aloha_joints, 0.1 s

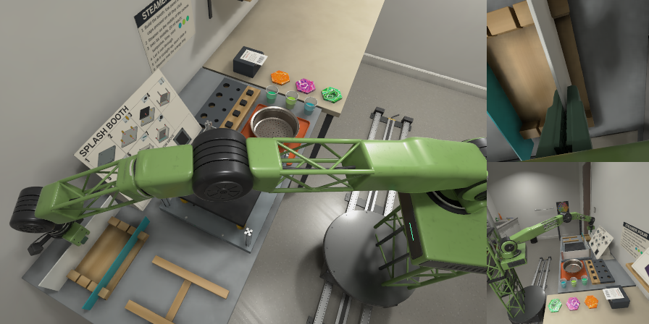R joints -13 75 36 0 68 121, 1154 261 67, 0 0 -100, 95 -30 0, 2. Torso joints 728. Base. Camera 646 458 938, 5 -53 -84, -99 -12 2
[-0.234, 1.316, 0.636, 0.002, 1.185, 2.114, 0.02, 0.728, 0.000, 0.000, 0.000]

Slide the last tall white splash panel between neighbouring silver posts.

[-0.234, 1.311, 0.638, 0.002, 1.188, 2.113, 0.00, 0.728, 0.000, 0.000, 0.000]
